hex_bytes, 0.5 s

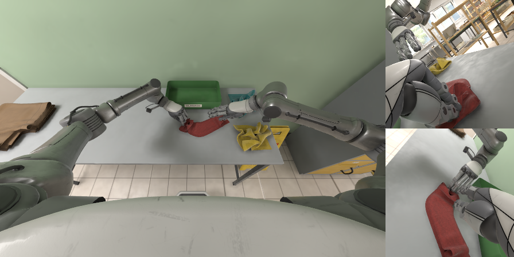R 191 536 377, 0 100 0, -95 0 31, 39, tips 30 105 101, 29 155 105, 5 165 110, -19 157 106. L -61 631 444, 38 91 -18, -82 42 40, 0, tips 18 -50 134, 26 -56 136, 7 -48 134, -11 -52 131. Base. Head 0 57. Camera 1454, 0 84 54, 100 0 0

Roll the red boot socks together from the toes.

8008008008008008009EF8008008008008008008008008008008008007FF7E27A378E8107F9A18797AE68CE84C5BA87D82264684D7FF6A1800800800800800800
